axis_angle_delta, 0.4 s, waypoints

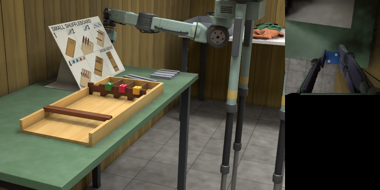R 877 -50 47, -4 33 -94, 99 15 1, 30. Base. Camera -248 1984 543, 38 -87 -30, -91 -41 1

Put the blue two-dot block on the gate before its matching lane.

position: -14.1 2.5 2.8; rotation: 0.24 0.00 -0.97 22.2; gripper: 0.1
base: 0.0 0.0 0.0
